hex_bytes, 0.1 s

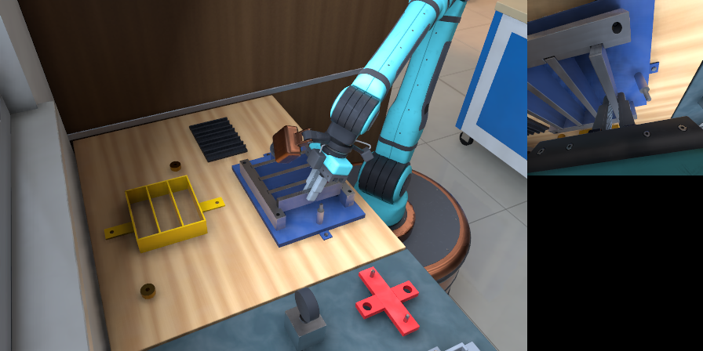R 108 700 737, -37 92 -16, 40 0 -92, 12. Camera 765, 0 66 75, 100 0 0

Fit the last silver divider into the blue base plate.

8097FF817800800800FFF
